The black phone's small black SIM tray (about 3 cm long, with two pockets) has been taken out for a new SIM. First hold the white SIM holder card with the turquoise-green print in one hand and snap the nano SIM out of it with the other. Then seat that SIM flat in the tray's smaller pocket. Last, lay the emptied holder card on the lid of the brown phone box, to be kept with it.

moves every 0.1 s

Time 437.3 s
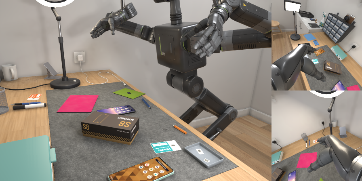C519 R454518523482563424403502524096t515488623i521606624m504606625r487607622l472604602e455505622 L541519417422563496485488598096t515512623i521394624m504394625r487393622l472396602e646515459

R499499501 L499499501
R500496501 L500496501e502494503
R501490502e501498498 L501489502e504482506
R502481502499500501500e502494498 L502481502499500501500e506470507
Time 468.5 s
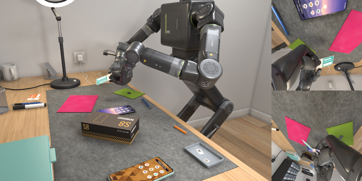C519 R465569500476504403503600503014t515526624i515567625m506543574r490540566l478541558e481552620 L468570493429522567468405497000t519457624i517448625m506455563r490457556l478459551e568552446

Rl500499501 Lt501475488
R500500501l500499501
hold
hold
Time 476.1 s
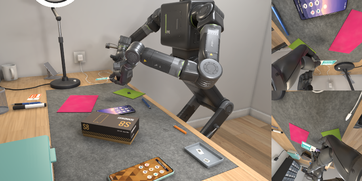C519 R467561516476504403503600503072t515488623i515605623m506544574r490540566l478540559e482547636 L468570493429522567468405497000t517458624i519449626m506455563r490457556l478459551e568552446

hold
hold
hold
hold
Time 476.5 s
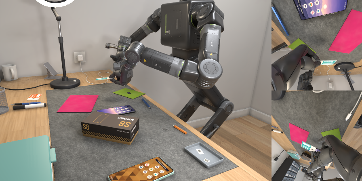C519 R467561516476504403503600503072t515488623i515605623m506544574r490540566l478540559e482547636 L468570493429522567468405497000t517458624i519449626m506455563r490457556l478459551e568552446

hold
hold
hold
Lt502483493
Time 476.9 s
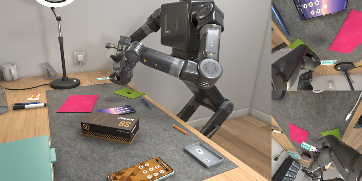C519 R467561516476504403503600503072t515488623i515605623m506544574r490540566l478540559e482547636 L468570493429522567468405497000t517458624i519449626m506455563r490457556l478459551e568552446

hold
hold
hold
hold
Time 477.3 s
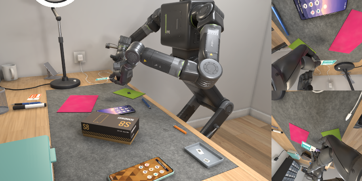C519 R467561516476504403503600503072t515488623i515605623m506544574r490540566l478540559e482547636 L468570493429522567468405497000t517459624i519449626m506455563r490457556l478459551e568552446

hold
hold
hold
hold
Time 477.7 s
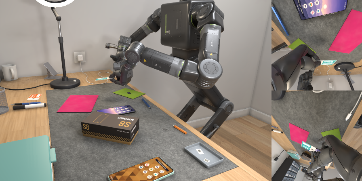C519 R467561516476504403503600503072t515488623i515605623m506544574r490540566l478540559e482547636 L468570493429522567468405497000t517459624i519449626m506455563r490457556l478459551e568552446

hold
hold
hold
hold
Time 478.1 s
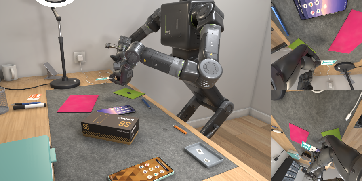C519 R467561516476504403503600503072t515488623i515605623m506544574r490540566l478540559e482547636 L468570493429522567468405497000t517459624i519449626m506455563r490457556l478459551e568552446

hold
hold
hold
hold
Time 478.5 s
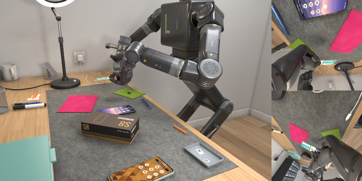C519 R467561516476504403503600503072t515488623i515605623m506544574r490540566l478540559e482547636 L468570493429522567468405497000t517459624i519449626m506455563r490457556l478459551e568552446

R501499501503495504500t500505501i500489502 L501499501500499501500
R501499501506489509500t500510501i500483499 L502499501499499502500
R500498501508486511500t500511501i500484495 L503499501499498503500
R501498500508486511500t500511499i500488487 L503500501499498503500
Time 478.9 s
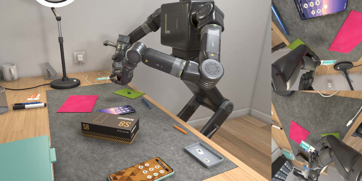C519 R467561516489510401491599511051t515499624i515586621m506544574r490540566l478540559e478543636 L469570493427521565470404498000t517459624i519449626m506455563r490457556l478459551e570552446

R500498500508486511500t500511494i501488485e486481497 L503500502499498503500
R499499500509486511500t500512487i501489490 L503500502499498503500
R498498500509486511500t501511484i501490495 L503499502499498503500
R499498500508486511500t501510488i501490499 L503499502499498503500
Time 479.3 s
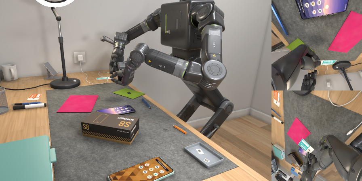C519 R467561516507522403473594519028t516515610i517571608m506544574r490540566l478540559e473536634 L470570494424519563475403498000t517459624i519449626m506455563r490457556l478459551e573553446

R498497499508486511500t501511494i501489500 L503500502500498502500
R498497499508486511500t501510498i501495500 L503500501500498502500
R498497498508487512500t501510500i500495500 L502499501499498503500
R498498499509487512500t501507500 L503500501499497503500
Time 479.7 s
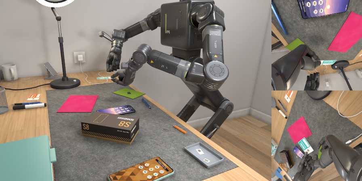C519 R467561515520535408454586522011t517527607i518563608m506544574r490540566l478540559e469531631 L470570494422517560478402498000t517459624i519449626m506455563r490457556l478459551e575554447

R498497499509487512500t500505500i500499500 L503500502499497503500
R499497499509487511500t500498499i501497499m500500499 L503499502499498503500
R499497499509487511500t500498500i500499500m499500500 L503500502499498502500e505499498
R498498499509487512500t500502500 L502500501499498502500e505499498
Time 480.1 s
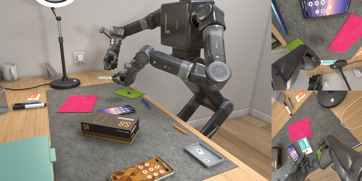C519 R466561515530550419436574522009t517528606i518561608m506544574r490540566l478540559e466526627 L471570495419515557481402499000t517459624i519449626m506455563r490457556l478459551e578555447

R498497498509488512500t500504499i500497499m500500499r500500499 L501499501
R499497498509488512500t500501500i500501500m501500500r500500501 L501499501
R499497498510488512500t500501500m500500501
R500498498510488512500m500500501
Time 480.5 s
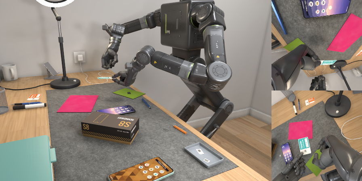C519 R466561515533566433421559519006t517532606i518562608m506544574r490540566l478540559e463521621 L472570495419514557482402499000t517459624i519449626m506455563r490457556l478459551e579555447

R500497497510489511500
R501497495510489511500
R502497493510489512500r500500499
R503498492511489512500
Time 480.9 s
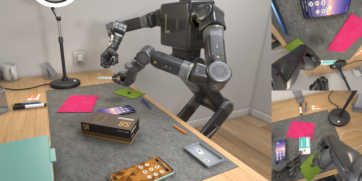C519 R466561513531578446412545514006t517532606i518562608m506544574r490540566l478540559e460516613 L472570495419514557482402499000t517459624i519449626m506455563r490457556l478459551e579555447

R504498491511489512500
R504498490511490512500
R504499489511490512500
R503500488511490512500
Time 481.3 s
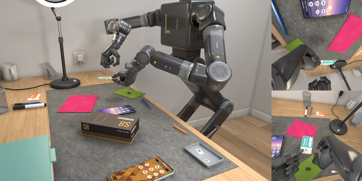C519 R467561509523591466403526504006t517532606i518562608m506544574r490540566l478540559e459511602 L472570495419514557482402499000t517459624i519449626m506455563r490457556l478459551e579555447

R501501487512490513500
R500503486513491513500
R498504485513492512500
R498506485512492512500
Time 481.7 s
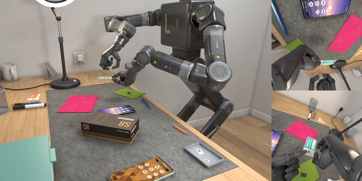C519 R466563504509599486401509495006t517532606i518562608m506544574r490540566l478540559e460507588 L472570494419514557482402499000t517459624i519449626m506455563r490457556l478459551e579555447

R497506485512492512500
R497506486512492512500
R499504491508495508500
R500502497
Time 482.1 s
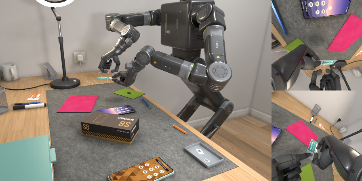C519 R464566499497600500401497486006t517532606i518562608m506544574r490540566l478540559e464504576 L472570494419514557482402499000t517459624i519449626m506455563r490457556l478459551e579555447

R500501501
hold
hold
hold
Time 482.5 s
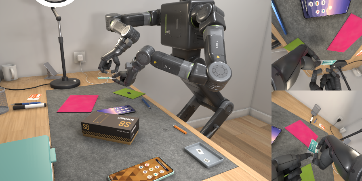C519 R464566499497600500401497486006t517532606i518562608m506544574r490540566l478540559e464505576 L472570495419514557482402499000t517459624i519449626m506455563r490457556l478459551e578555447

hold
hold
hold
R501499502 Lt503483493i502519490
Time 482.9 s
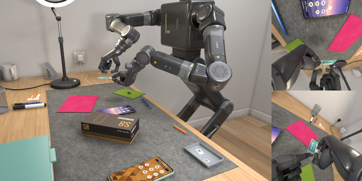C519 R464566499497600500401497486006t517532606i518562608m506544574r490540566l478540559e464505576 L472570494419514557482402499000t517459624i519449626m506455563r490457556l478459551e579555447

hold
R501499501
Li503517492
hold
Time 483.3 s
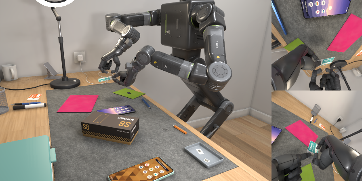C519 R464566499497600500401497486006t517532606i518562608m506544574r490540566l478540559e464505576 L472570494419514557482402499000t518459624i517449625m506455563r490457556l478459551e579555447

R501499501500500499500
R503502502501499495500 Lt501483493i502519491
R504505503503499491500
R504507503503499490500
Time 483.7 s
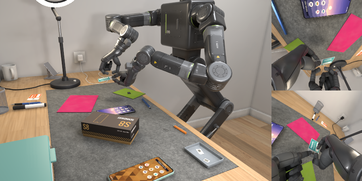C519 R466568499505600503401505485006t517532606i518562608m506544574r490540566l478540559e464505577 L472570495419514557482402499000t518459624i518449625m506455563r490457556l478459551e579555447

R504507502502499492500
R503506502
R502505502
hold
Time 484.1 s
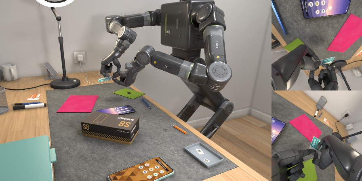C519 R467571500510599504402511485006t517532606i518562608m506544574r490540566l478540559e464507577 L472570495419514557482402499000t518459624i517449625m506455563r490457556l478459551e579555447

R500501501
hold
hold
hold
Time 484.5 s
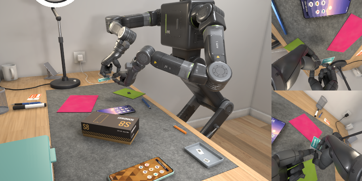C519 R467571500510599504402511485006t517532606i518562608m506544574r490540566l478540559e464507577 L472570494419514557482402499000t518459624i517449625m506455563r490457556l478459551e579555447

R501499501 Lt500483493
R501500501
R501501501
R501502501
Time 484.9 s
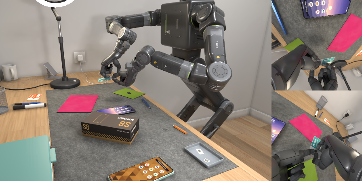C519 R467572500510599504402511485006t517532606i518562608m506544574r490540566l478540559e464508577 L472570494419514557482402499000t517458624i517449625m506455563r490457556l478459551e579555447

hold
hold
hold
hold
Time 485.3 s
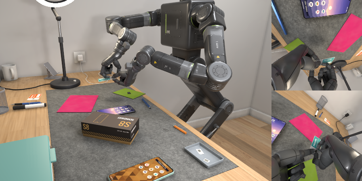C519 R467572500510599504402511485006t517532606i518562608m506544574r490540566l478540559e464508577 L472570494419514557482402499000t517458624i517448625m506455563r490457556l478459551e579555447

R500500501
hold
Rt501500501
R501500502
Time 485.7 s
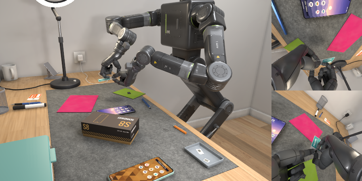C519 R467572500510599504402511485006t518532606i518562608m506544574r490540566l478540559e464508577 L472570494419514557482402499000t517458624i517448625m506455563r490457556l478459551e579555447

hold
hold
hold
R500499501499500499500
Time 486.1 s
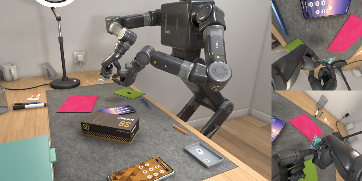C519 R467572500510599504402511485006t518532607i518562608m506544574r490540566l478540559e464508577 L472570494419514557482402499000t517458624i517448625m506455563r490457556l478459551e579555447

R500499501497501498500
R500500502496501497500t499500500
R501500502496501497500
Lt500483493
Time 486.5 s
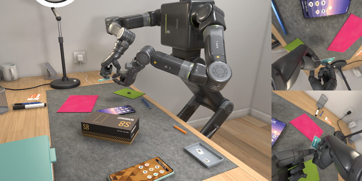C519 R467572500514599499402514485005t517533607i518562608m506544574r490540566l478540559e463509579 L472570495419514557482402499000t517458624i517448625m506455563r490457556l478459551e579555447

R501499501499500500500
Ri499500500
hold
hold
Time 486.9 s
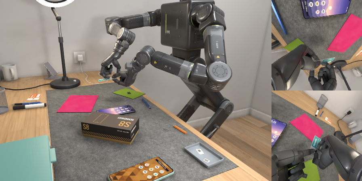C519 R467572500514599499402513485005t517533607i518562608m506544574r490540566l478540559e463509580 L472570494419514557482402499000t517458624i517448625m506455563r490457556l478459551e579555447

Rt500505500i500495501
hold
Ri501495500
Rt500498499i500499499
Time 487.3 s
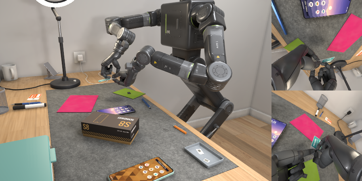C519 R467572500514599499402513485000t517536607i518558609m506544574r490540566l478540559e463509580 L472570494419514557482402499000t517458624i517448625m506455563r490457556l478459551e579555447

Rt501500498i501497498m500500499r500500499l501500499
Rt501501498m500500497r500500497l501500498
Ri500497499m500500497l501500497
Rt500503499i500496499m500500497r500500497
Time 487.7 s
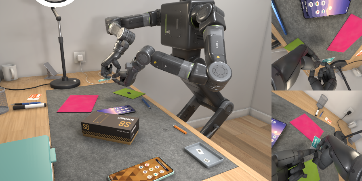C519 R467572500514599499402513485002t518534606i518557608m506544571r490540563l479540557e463509580 L472570494419514557482402499000t517458624i517448625m506455563r490457556l478459551e579555447

Rm500500497r500500497l500500498
Rm500500497l500500498
Rm500500497r500501498l500501498
hold
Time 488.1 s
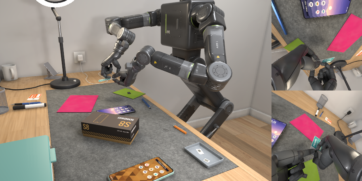C519 R467572500514599499402513485002t517534606i518557608m507544567r490540560l479540554e463509580 L472570494419514557482402499000t517458624i517448625m506455563r490457556l478459551e579555447

hold
Rr500501499
hold
hold
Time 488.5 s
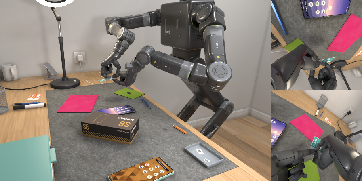C519 R467572500514599499402513485001t517534606i518557608m507544567r490541559l479541554e463509580 L472570494419514557482402499000t517458624i517448625m506455563r490457556l478459551e579555447

Lt499483493
R500498501
R500497501
hold
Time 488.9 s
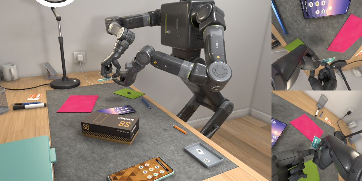C519 R467572500514599499402513485001t517534606i518557608m507544567r490541559l479541554e463509580 L472570494419514557482402499000t516458624i517448625m506455563r490457556l478459551e579555447

hold
R500498501
hold
hold
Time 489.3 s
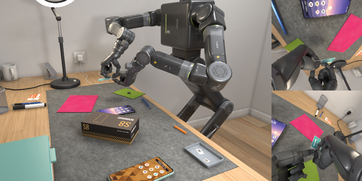C519 R467572499514599499402513485001t517534606i518557608m507544567r490541559l479541554e463509580 L472570494419514557482402499000t516458624i517448625m506455563r490457556l478459551e579555447

R501498502
hold
hold
hold
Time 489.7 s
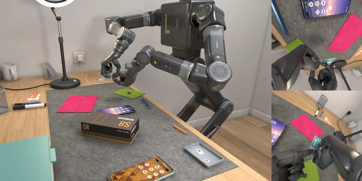C519 R467572500514599499402513485001t517534606i518557608m507544567r490541559l479541554e463509580 L472570494419514557482402499000t516458624i517448625m506455563r490457556l478459551e579555447

R500498501
R500497501
R500496501
R500496501
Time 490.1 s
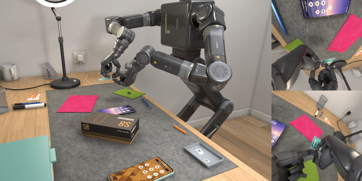C519 R467571499514599499402513485001t517534606i518557608m507544567r490541559l479541554e463508580 L472570494419514557482402499000t516458624i517448625m506455563r490457556l478459551e579555447

R500496502
R500495502
R500493501
R499493501
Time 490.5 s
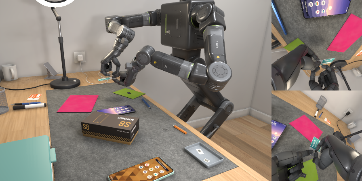C519 R467569500514599499402513485001t517534606i518557608m507544567r490541559l479541554e463507580 L472570494419514557482402499000t516458624i517448625m506455563r490457556l478459551e579555447

R500495501
R500497502
hold
hold
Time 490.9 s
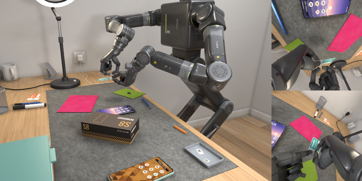C519 R466568500514599499402513485001t517534606i518557608m507544567r490541559l479541554e463507580 L472570494419514557482402499000t516458624i517448625m506455563r490457556l478459551e579555447

hold
R500497505 L508499484
R500496510 L516500468
R501496512 L520499459
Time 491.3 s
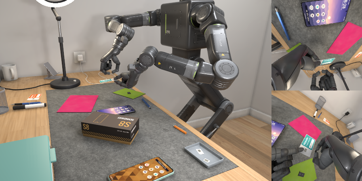C519 R466567502514599499402513485001t517534606i518557608m507544567r490541559l479541554e462506582 L475571486419514557482402499000t516458624i517448625m506455563r490457556l478459551e583552444

R503497512 L520498458500499501500
R506499513501500502500 L522496456500493502500
R512501514502500504500 L525495455501487503500
R518503513503501506500 L526493454501483504500
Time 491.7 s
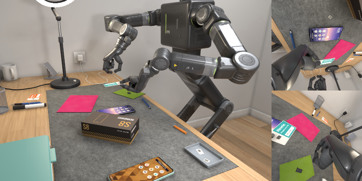C519 R470568507510600500402510485001t517534606i518557608m507544567r490541559l479541554e461506584 L484569467412511546485401496000t516458624i517448625m506455563r490457556l478459551e598544438

R522505511504501506500t500503499i501496497m500501499 L525493453501483505500
R523507510504501507500 L523495452501484505500
R522509509504501507500 L520498451501486504500
R521512508504501507500 L517500449500490502500
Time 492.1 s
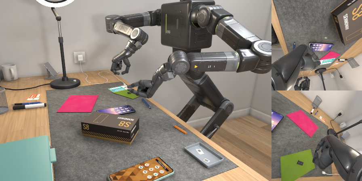C519 R478571511500600506401501487002t517534607i519556607m507545566r490541559l479541554e463507579 L493568445404505527492401492000t516458624i517448625m506455563r490457556l478459551e613533436

R519514507503501506500 L515502447
R517517506502500504500 L513504446
R514519504 L511506446
R512522503 L510507446
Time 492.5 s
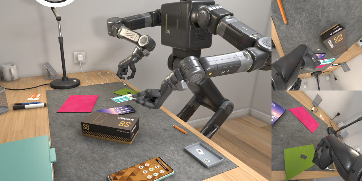C519 R485579512495600508401496488002t517533607i519556607m507545566r490541559l479541554e466511574 L498570423403505525493401492000t516458624i517448625m506455563r490457556l478459551e616529436

R510522502 L510507446
R509522501 L510508447
R508522501e507517496 L509507450
R507519501 L506505467
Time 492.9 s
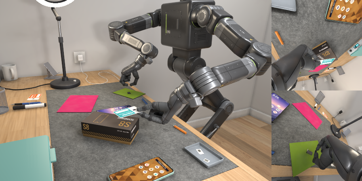C519 R488588512495600508401496488002t517533607i519556607m507545566r490541559l479541554e469518571 L502573401403505525493401492000t516458624i517448625m506455563r490457556l478459551e610534436

R505514501 L503501486
R503507501t500504498i500498499
R501503501
hold
